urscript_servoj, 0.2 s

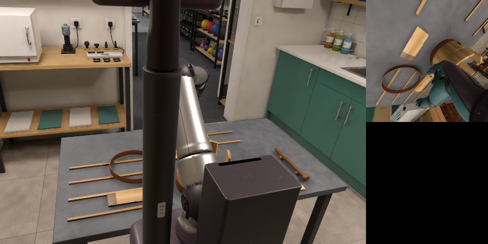R joints -1 51 -37 65 37 106 65, 544 -55 163, -16 88 -45, -41 -48 -78, 50, tips 15 2 125, 15 91 126, 6 44 75, -9 40 66, -21 39 59. Torso joints 669. Base. Camera -422 251 729, 83 -30 -47, -31 -95 7
servoj([-0.0168, 0.8836, -0.6428, 1.1379, 0.6459, 1.8431, 1.1357])
rq_move(122)
set_thumb([0.015, 0.002, 0.125])
set_index([0.015, 0.091, 0.126])
set_middle([0.006, 0.044, 0.075])
set_ring([-0.009, 0.040, 0.066])
set_little([-0.021, 0.039, 0.059])
set_torso([0.669])
set_base([0.000, 0.000, 0.0000])

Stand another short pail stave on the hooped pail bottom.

servoj([-0.0273, 0.9433, -0.6795, 1.0819, 0.6598, 1.8855, 1.3559])
rq_move(124)
set_thumb([0.015, 0.003, 0.125])
set_middle([0.006, 0.043, 0.075])
set_ring([-0.010, 0.040, 0.066])
set_little([-0.022, 0.040, 0.059])
